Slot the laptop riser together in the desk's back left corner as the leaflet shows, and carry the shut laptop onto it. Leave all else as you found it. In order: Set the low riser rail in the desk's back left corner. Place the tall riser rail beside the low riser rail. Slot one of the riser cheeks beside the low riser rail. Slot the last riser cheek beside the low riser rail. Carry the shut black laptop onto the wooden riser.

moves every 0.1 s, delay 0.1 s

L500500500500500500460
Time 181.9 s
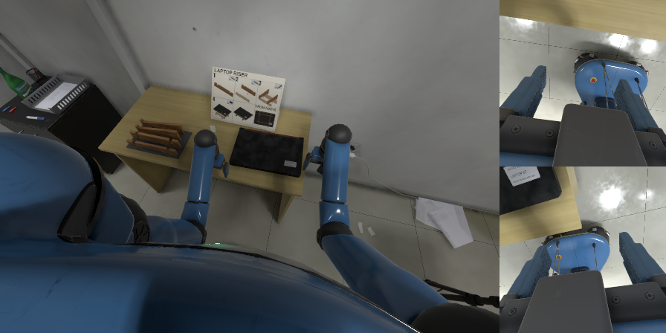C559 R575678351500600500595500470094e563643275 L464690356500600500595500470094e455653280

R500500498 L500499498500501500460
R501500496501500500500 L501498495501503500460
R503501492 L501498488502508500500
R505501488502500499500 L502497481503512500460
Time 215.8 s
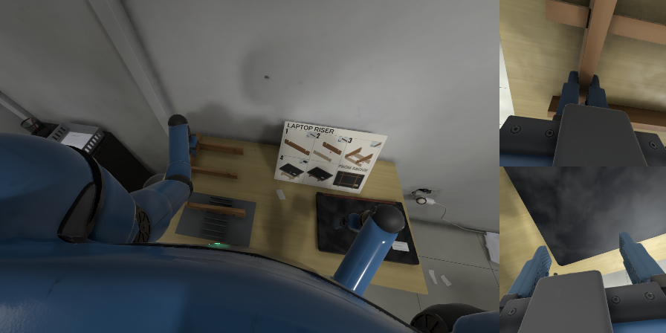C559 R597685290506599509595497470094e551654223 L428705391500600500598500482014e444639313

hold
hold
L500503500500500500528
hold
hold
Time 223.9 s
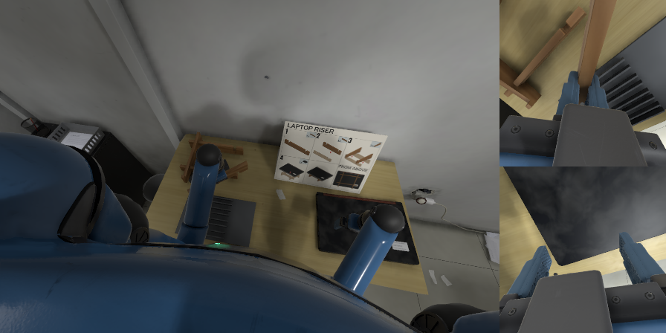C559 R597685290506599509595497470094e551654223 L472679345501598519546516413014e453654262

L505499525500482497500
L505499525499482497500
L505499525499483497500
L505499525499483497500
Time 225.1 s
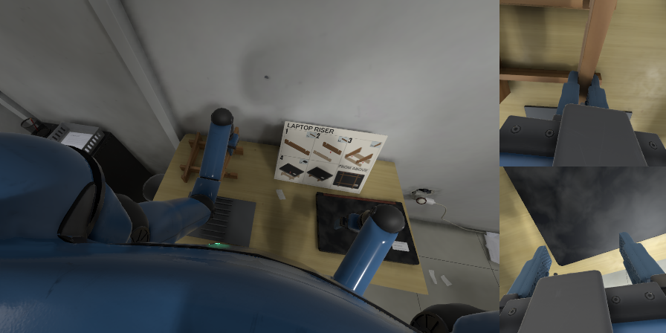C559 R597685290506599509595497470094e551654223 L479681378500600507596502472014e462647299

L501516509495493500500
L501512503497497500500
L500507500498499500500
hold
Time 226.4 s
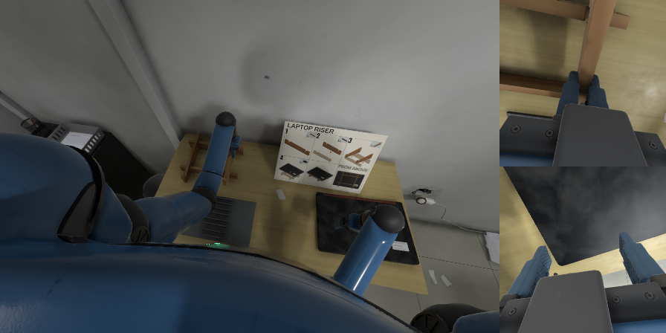C559 R597685290506599509595497470094e551654223 L480694381500600500598500482014e463645304

L500511500
L500512499
L500512499
L500513499
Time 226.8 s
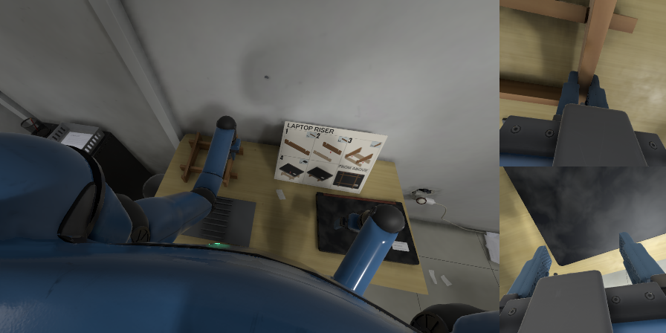C559 R597685290506599509595497470094e551654223 L480699381500600500598500482014e463645303

L500512500
L500510500
L500508500
L500504500
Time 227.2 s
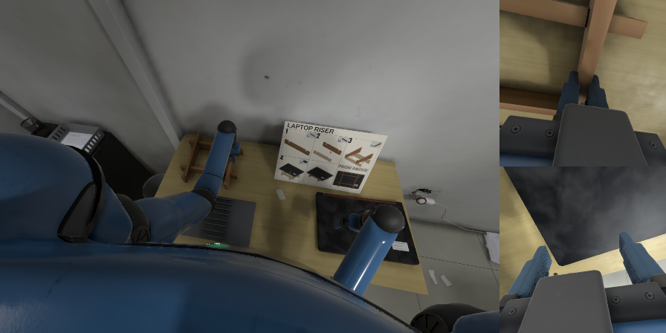C559 R597685290506599509595497470094e551654223 L480705381500600500598500482014e462645303

hold
hold
hold
L500503500500500500528
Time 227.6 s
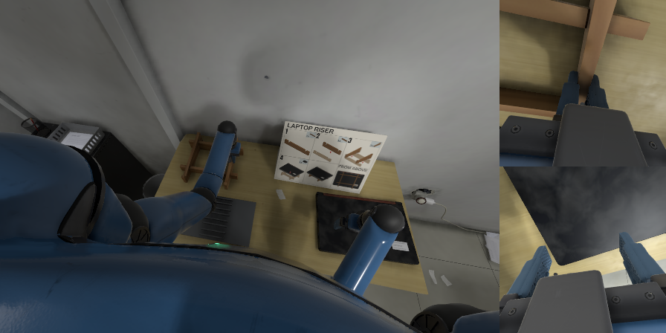C559 R597685290506599509595497470094e551654223 L480705382500600500598500482014e463645304

hold
hold
hold
hold
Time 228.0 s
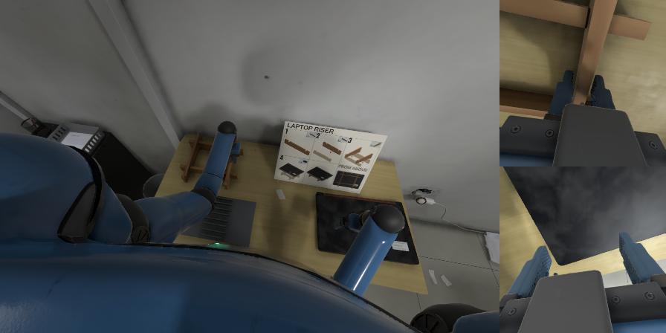C559 R597685290506599509595497470094e551654223 L480706381500600499598500482034e463645304

hold
R501500499 L500495499
R503500500 L500490500
R507500501500499501500 L501480500
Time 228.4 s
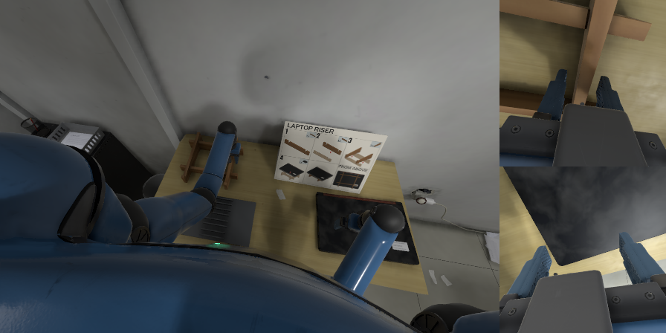C559 R598685290506599509595497470094e551654223 L480705381500600500598500482042e462645304

R511501501 L502469499
R515502501500499502500 L510467493500500500540
R520502501500499502500 L524474484500500499540
R524502501500499502500 L536485475499500498540
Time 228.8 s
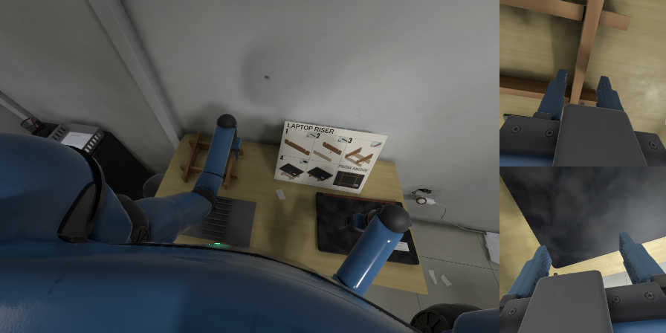C559 R602686290504600509596498471094e553654226 L481694380500600500598500482042e463645303

R527503501500498503500 L542494471499499497540
R529504502500498503500 L544500469499499497540
R529504503500498503500 L545502469499500497528
R529504503500498503500 L545502469499500496500
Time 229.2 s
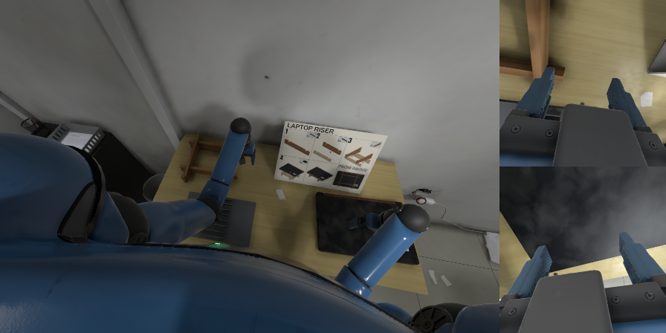C559 R614687291500600509596503474094e559654234 L499690368504600499598496483081e467647296

R529504502499498503500 L544502469499499496500
R529504502499498503500 L544502469499499496500
R529504502500498503500 L545502469500500496500
R529505502500498503500 L545503469500500497500
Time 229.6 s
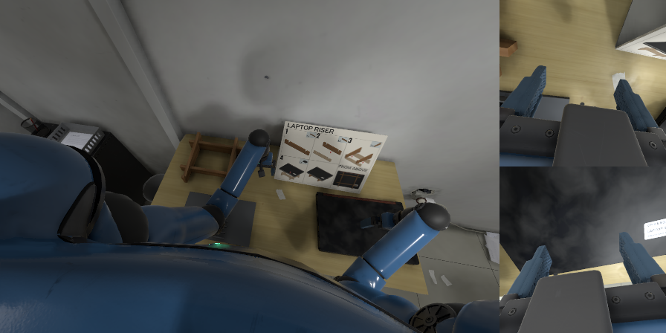C559 R626689292494600508597508477094e569653241 L518691354509600498598491484094e471649290

R529505501500498503500 L544503470499500497500
R529505502499498504500 L544503470499500496500
R528505502499498504500 L545503470499499496500
R528505502500498503500 L544504470499499496500
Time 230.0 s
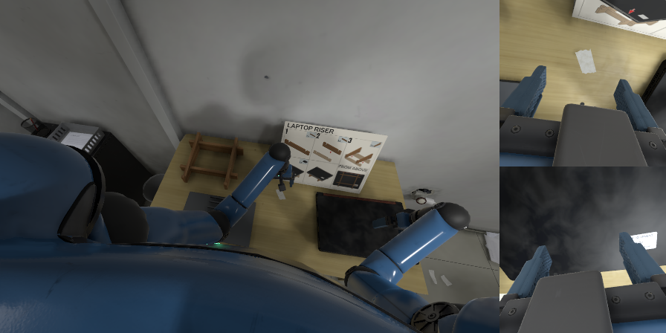C559 R639692293488599507597513480094e581650247 L538692341513599498598487484094e475649286

R529506502500498503500 L544504469499500496500
R528506502499498503500 L544505469499500496500
R528506502499498503500 L545505470500500496500
R527505502499498504500 L544505470500500497500
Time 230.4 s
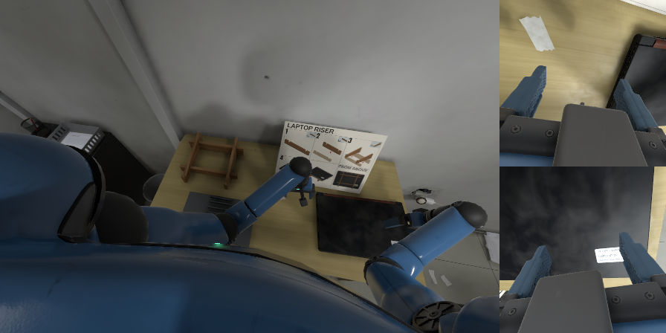C559 R652695294482598506597519483094e593644252 L557694327518598497597481485094e482648283

R525505501499499503500 L544505470499499497500
R520505501500499502500 L542506471499499496500
R514504501500499502500 L539505473499500496500
R510502501 L531503478
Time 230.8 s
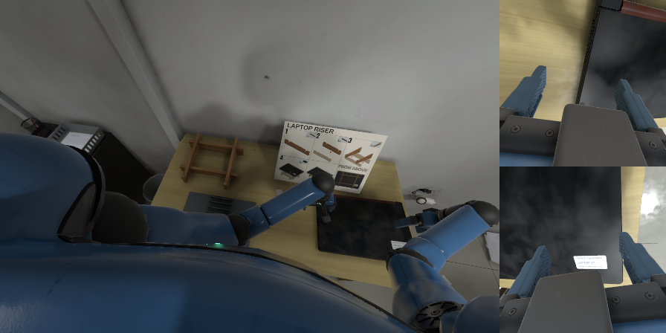C559 R662697294477597505596524485094e605637256 L576697314523597497596477486094e491644281

R508501500500499501500 L520502486500500498500
R505500500 L510501493
L504500498
hold
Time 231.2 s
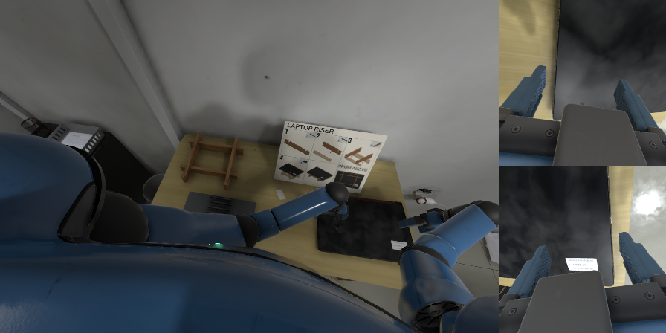C559 R666698295474597504596526486094e610633257 L586698307525597496596475486094e497642280

R500500500
hold
hold
R500504500 L500504500
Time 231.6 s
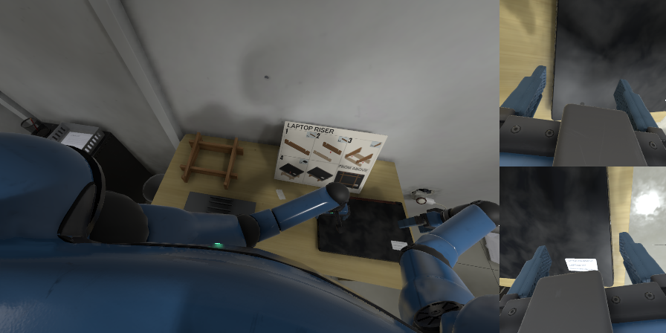C559 R666698295475597504596526486094e610633257 L587698307526597496596474486094e497642280

R499509500 L501510500
R498516501 L502517500
R498521502 L502521500
R497520501 L502519500
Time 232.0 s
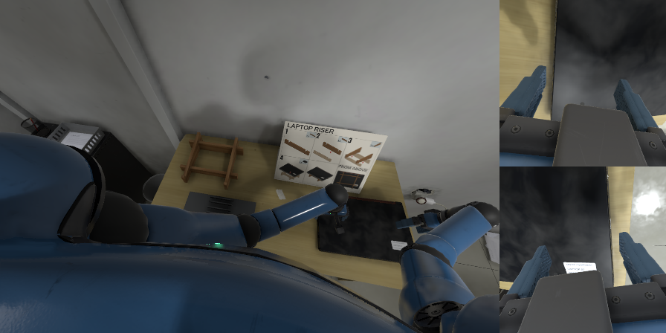C559 R666702295475597504596526486094e610632258 L587703307525597496596474486094e498641280

R497515500 L502514500
R498511500 L502510500
R498507500 L502508499
R495503501 L505504499
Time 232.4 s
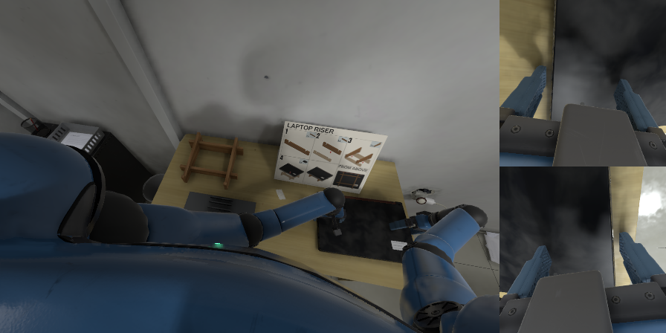C559 R665710295475597504596526486094e611631258 L588710307525597496596474486094e499640281

R491501501 L508501499
R490500501 L509499499
R489500501 L512499498
R488500501 L513498498
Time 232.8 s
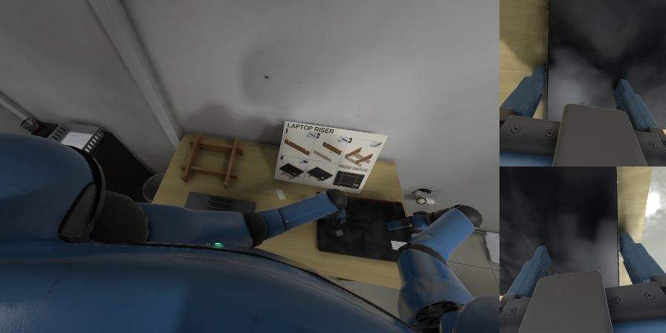C559 R663711296476597504596524486094e608633258 L589711307523597496596476486094e502638281

hold
hold
R488493502 L512491498
R488486502 L510485498
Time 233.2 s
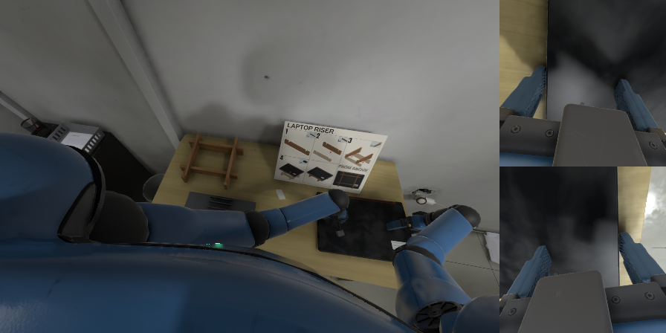C559 R663711295478598504597522486094e607635257 L589711306521598497597479486094e503637282

R487482502 L509478499
R484480502 L506473500
R476481503501501503500 L498474501501501496500
R467484504502501503500 L489477503502501496500
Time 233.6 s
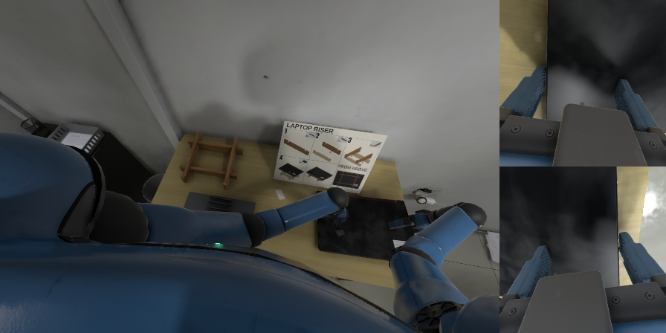C559 R661704296478597504596522486094e602638256 L587706306522597496596477486094e498640280

R458485506503501504500 L480478506503501496500
R453483508503501504500 L474476508503501496500
R448483509504501503500 L469475509503501495500
R445483509504501503500 L466476509504502495500
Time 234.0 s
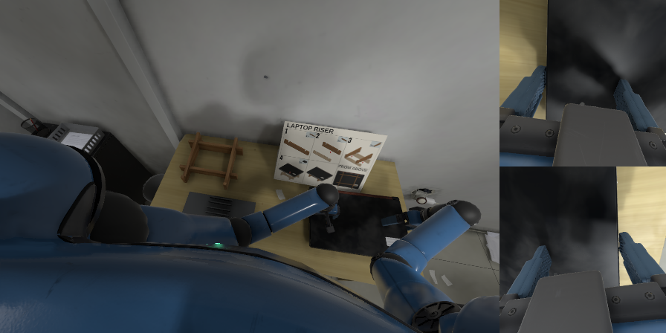C559 R649699298478597508596522485094e593644253 L576701309523597499596478485094e488646278

R443484509503501503500 L464478509504501496500
R442486509503500504500 L463480509503501495500
R442489510503500504500 L463483510502501495500
R442490511 L462484510502501496500
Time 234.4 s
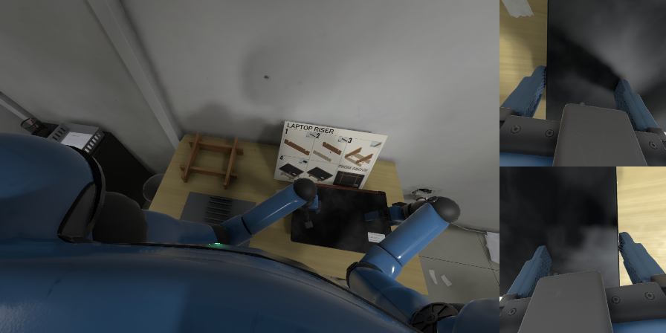C559 R630694302480597512596522485094e578650247 L557695314524597504596477482094e473652274

R443491511502500504500 L462484510
R443491510502500504500 L462485509502501495500
R443490510502500504500 L462486509
R442490510503500504500 L461486509502501495500
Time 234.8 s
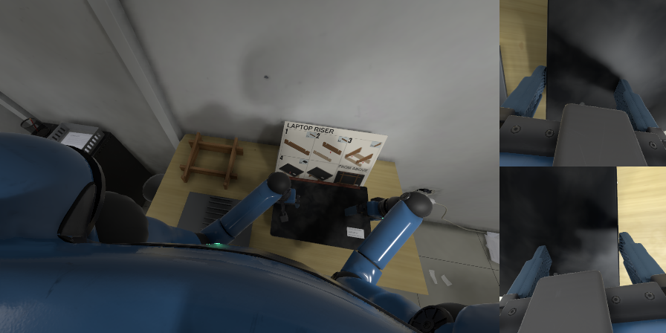C559 R610691306480597515596522485094e567653241 L536692319524597506596478481094e460654268

R442491511 L461486510
R443491511502500503500 L461487509502501496500
R443492511 L462489509
R443493511 L461491509501501496500
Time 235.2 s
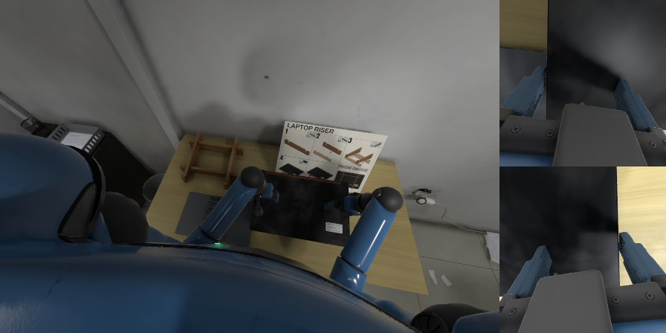C559 R589689311481597517596522485094e559654235 L516689324524597508595478480094e451654261

R442494512 L461492510
R443495512 L461493510
R442496512 L460494509
R442495512 L460494509
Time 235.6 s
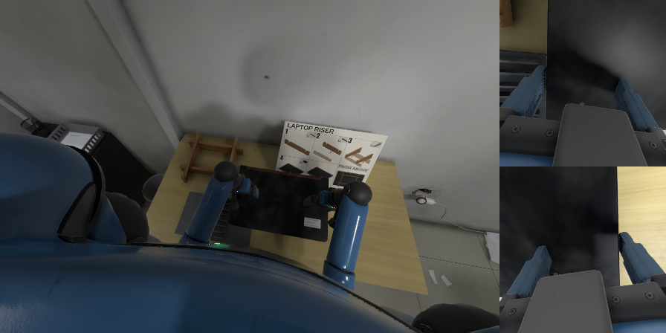C559 R568688315481597517596521485094e557654232 L495688329525597508595477479094e449654254

R443495512 L461494508
R443495512 L461494508
R442494513 L460495509
R442494513 L460496509
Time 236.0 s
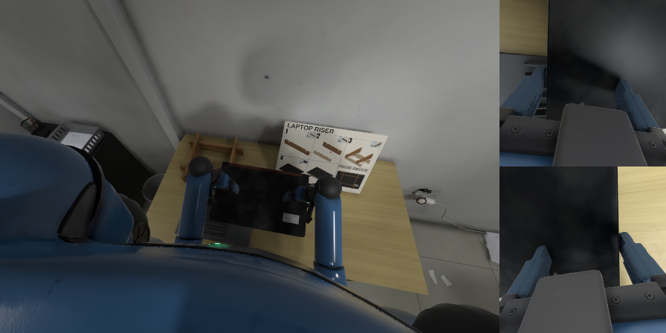C559 R548689320481597516596521484094e557654233 L475688334525596508595477479094e453654252

R442494514 L460496509
R443493515 L461495510
R444493518 L462495512
R445493522 L463496516
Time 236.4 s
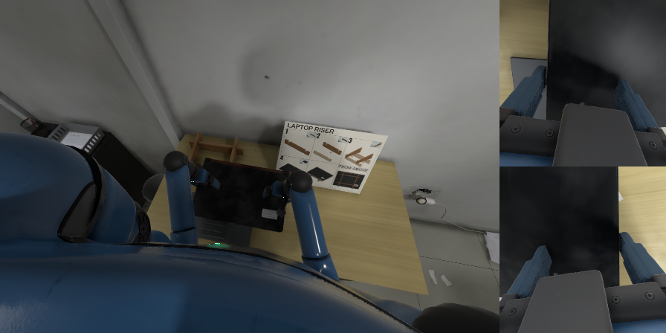C559 R527689325481597516596521484094e555654240 L454688339525596509595477479094e455654259

R447492527 L466496521
R450491531 L469496525
R454491536 L473496530
R458491540 L478495534
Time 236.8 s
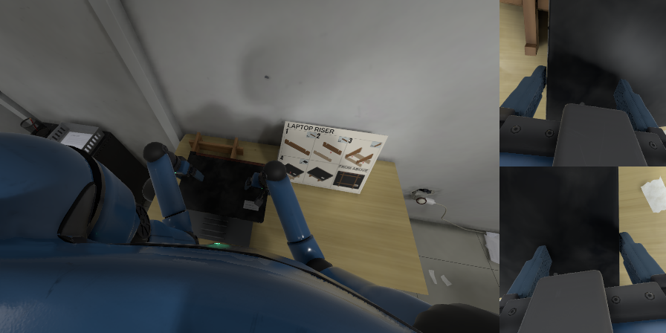C559 R509689335481597516596521484094e548651253 L436688349525596509595477479094e450654273

R463490544503499504500 L483495538
R467489546 L488495540
R472489548 L493495542
R475488548 L498495542
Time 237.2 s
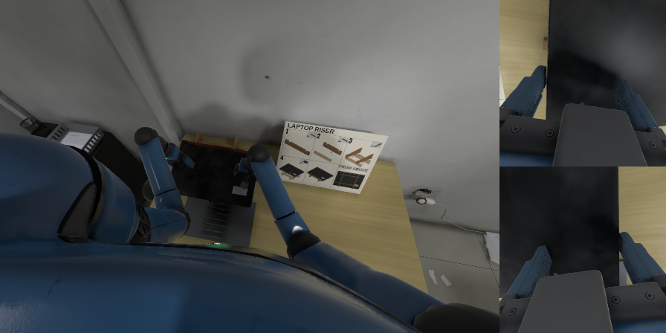C559 R498690353481597516596521484094e540644270 L424688367525596509595477479094e442649290

R477488545 L500495539
R479487540 L502494535
R480487533 L504494527
R481487526 L506494520
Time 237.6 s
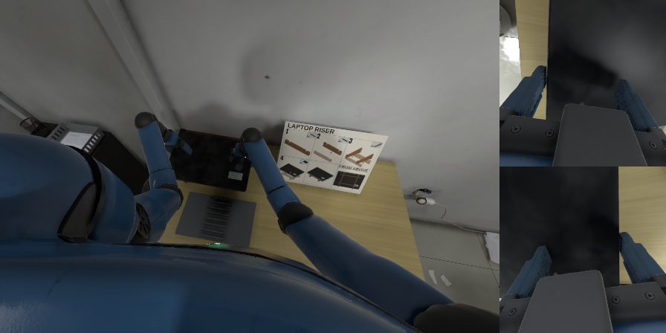C559 R493690371481597516596521484094e534631287 L420688385525596508595477479094e436641306

R483487518 L508494512
R485486512 L509494506
L511495501
hold
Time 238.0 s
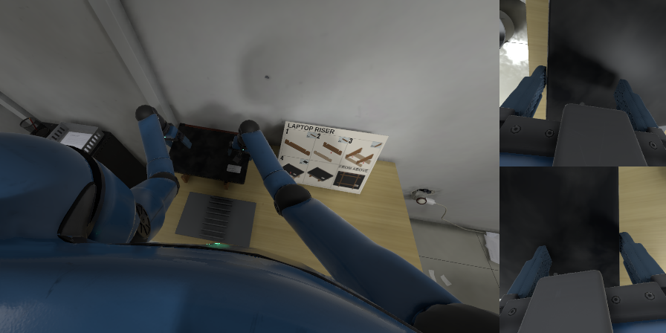C559 R491690379481597516597521485094e531622295 L418688392525596509595477479094e434636313

hold
hold
R487490503 L511497497
R487493503 L511500497
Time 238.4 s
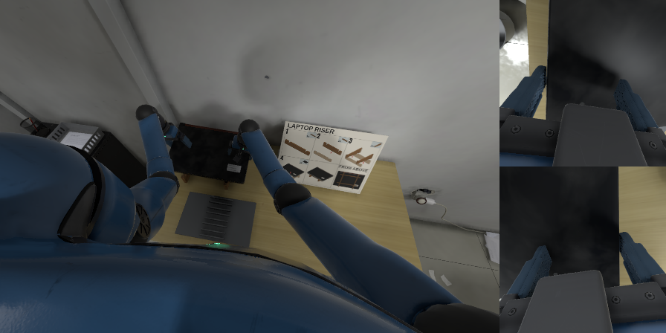C559 R491690379481597516596521484094e531622295 L418688393525596509595477479094e433636313

R487497502 L511504497
R487500502 L511507496
R487500501 L511507496
R487498501 L511506496
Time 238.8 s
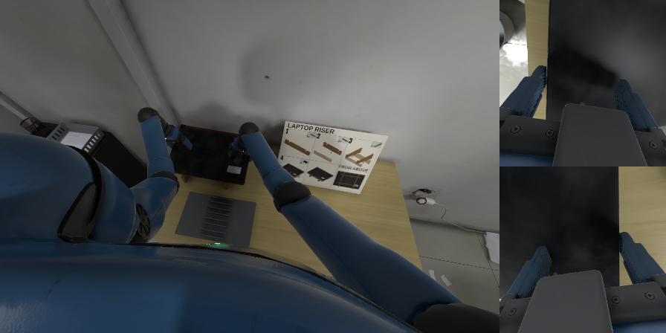C559 R491694379481597516596521485094e531621296 L418692393525596509595477479094e433636313

R487497501 L511504496
R487500500 L511504495
R487503500 L511505495
R487505500 L511506496
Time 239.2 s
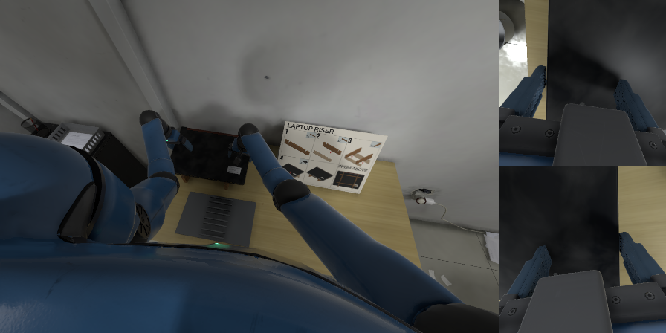C559 R491695380482597517597520485094e530620298 L417695394524597510595478479094e433636314

R487505500501500506500
hold
hold
hold
R492505499 L507501498
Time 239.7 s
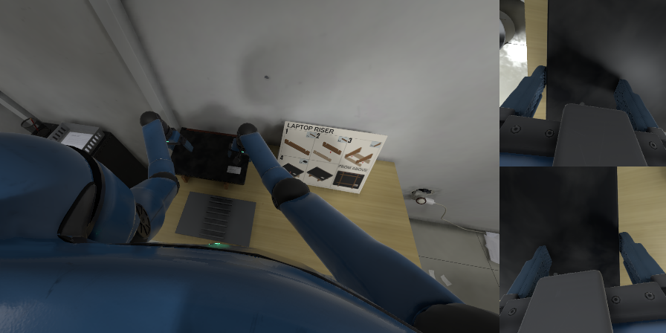C559 R491695381484597517597519485094e530619299 L417696394524597510595478480094e433636314

R496504498 L503501498
R501504497 L498500499
R506501497 L493499500
R507495498 L492493500
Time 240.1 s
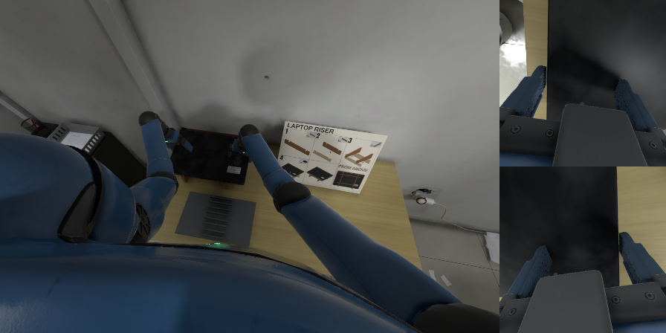C559 R491696379480596517596523485094e531622297 L417696393527596509595476479094e432636315

R504488498 L495487498
R503481495 L495481496
R503476491 L494476493501500500500
R503475485 L492475487503500502500
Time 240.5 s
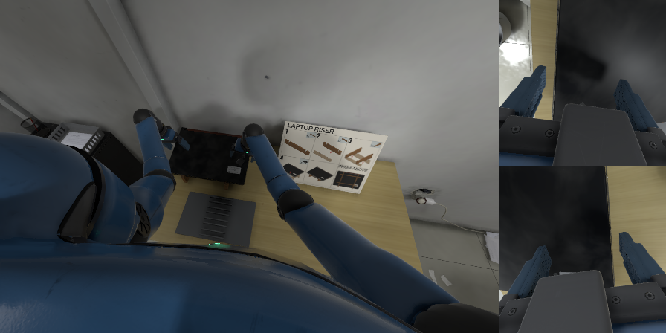C559 R493691378478596518596525485094e534627293 L414691393528596508594474479094e431635315

R501478478 L491478480504500503500
R499480468 L489479472506500504500
R498480460 L487480465509500504500
R497482456 L487482460510500505500
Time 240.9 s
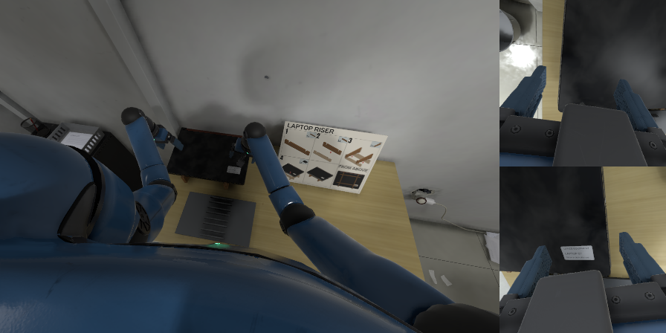C559 R493681368477596518596525485094e536635284 L410681384524596515595480477094e432641306

R496483456 L487483459509500506500
R497485460 L488484463509500505500
R497488466 L490487469508501504500
R498492476 L493492479505501503500
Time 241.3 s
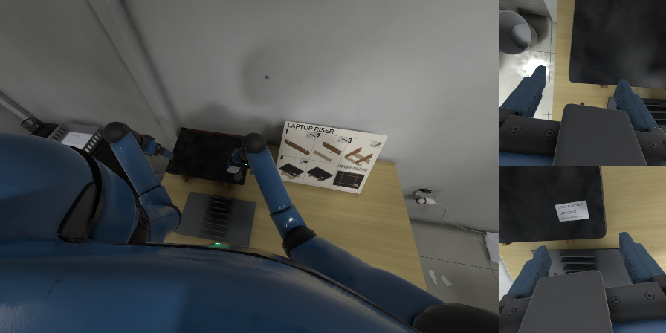C559 R492673350477596519596525485094e538643271 L404673368516594529596491475094e436649290

R498495486 L495495488502500502500
R499498495 L498498495501500501500
L500500499
R500500500 L500500500
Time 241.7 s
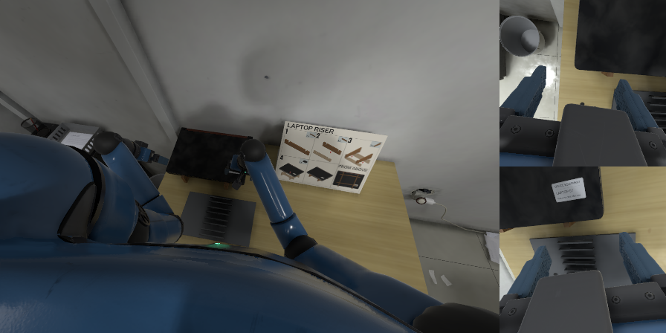C559 R491671343477596518596525485094e539645267 L402671361513593534596496474094e438651284

hold
hold
hold
hold
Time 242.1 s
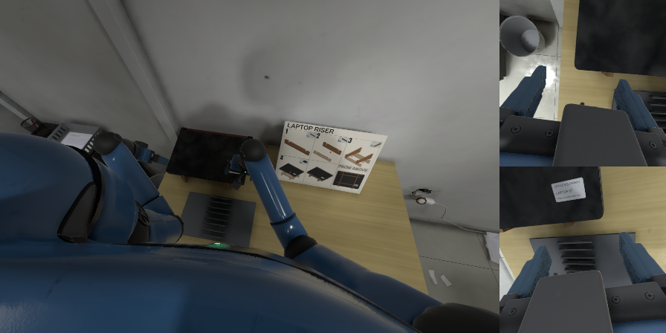C559 R491671343477596518596525485094e538645267 L402671361514593534596496474094e438651284

hold
hold
hold
hold
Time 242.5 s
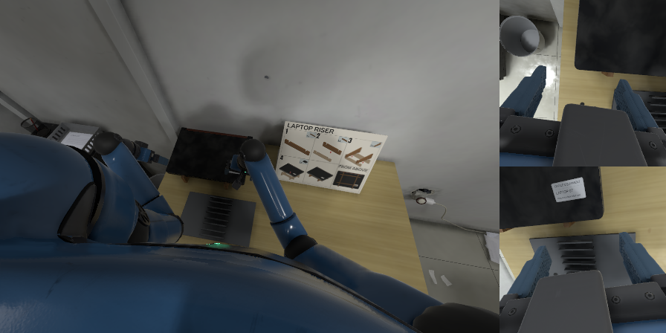C559 R491671343477596518596525485094e538645267 L402671361514593534596496474094e438651284

done
